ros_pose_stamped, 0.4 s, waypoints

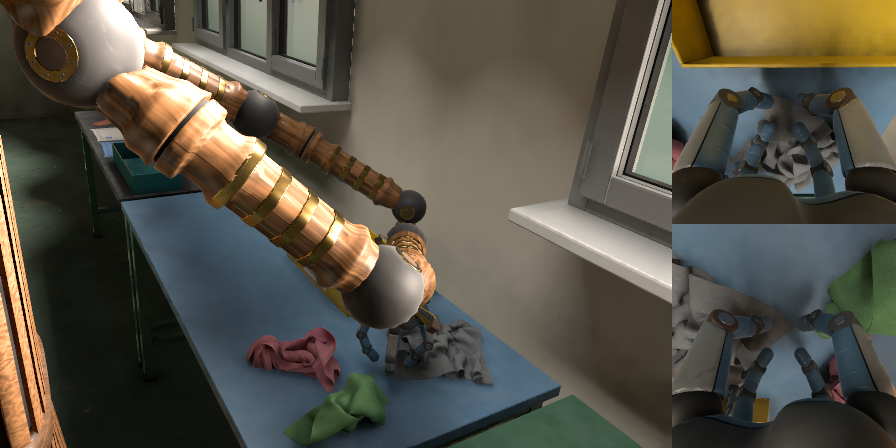R 666 -104 44, 0 0 -100, -76 64 0, 56, tips 0 -38 179, 38 0 179, 0 38 179, -38 0 179. L 787 57 43, 0 0 -100, 71 71 0, 47, tips 0 34 179, 34 0 179, 0 -33 179, -34 0 179. Base. Camera 23 -920 808, 46 79 -40, 88 -48 6
right_pose: {position: {x: 0.6656, y: -0.1038, z: 0.0441}, orientation: {x: -0.422, y: 0.907, z: -0.001, w: 0.001}}
right_gripper: {position: 0.0558}
right_thumb: {thumb_x: 0.0000, thumb_y: -0.0375, thumb_z: 0.1791}
right_index: {index_x: 0.0377, index_y: 0.0002, index_z: 0.1790}
right_middle: {middle_x: 0.0000, middle_y: 0.0378, middle_z: 0.1789}
right_ring: {ring_x: -0.0381, ring_y: 0.0001, ring_z: 0.1786}
left_pose: {position: {x: 0.7868, y: 0.0569, z: 0.0433}, orientation: {x: -0.384, y: -0.923, z: 0.001, w: 0.002}}
left_gripper: {position: 0.0472}
left_thumb: {thumb_x: 0.0000, thumb_y: 0.0336, thumb_z: 0.1792}
left_index: {index_x: 0.0337, index_y: 0.0001, index_z: 0.1789}
left_middle: {middle_x: -0.0002, middle_y: -0.0332, middle_z: 0.1790}
left_ring: {ring_x: -0.0339, ring_y: 0.0000, ring_z: 0.1788}
base: {forward: 0.0000, left: 0.0000, turn_left: 0.000}

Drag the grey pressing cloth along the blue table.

right_pose: {position: {x: 0.6673, y: -0.1070, z: 0.0185}, orientation: {x: -0.422, y: 0.907, z: -0.001, w: 0.001}}
right_gripper: {position: 0.0565}
right_thumb: {thumb_x: 0.0000, thumb_y: -0.0376, thumb_z: 0.1791}
right_index: {index_x: 0.0375, index_y: 0.0005, index_z: 0.1798}
right_middle: {middle_x: 0.0000, middle_y: 0.0379, middle_z: 0.1788}
right_ring: {ring_x: -0.0382, ring_y: 0.0000, ring_z: 0.1785}
left_pose: {position: {x: 0.7873, y: 0.0594, z: 0.0192}, orientation: {x: -0.384, y: -0.924, z: 0.000, w: 0.001}}
left_gripper: {position: 0.0477}
left_thumb: {thumb_x: 0.0000, thumb_y: 0.0338, thumb_z: 0.1792}
left_index: {index_x: 0.0341, index_y: 0.0001, index_z: 0.1790}
left_middle: {middle_x: -0.0002, middle_y: -0.0336, middle_z: 0.1792}
left_ring: {ring_x: -0.0340, ring_y: 0.0000, ring_z: 0.1790}
base: {forward: 0.0000, left: -0.0001, turn_left: 0.000}
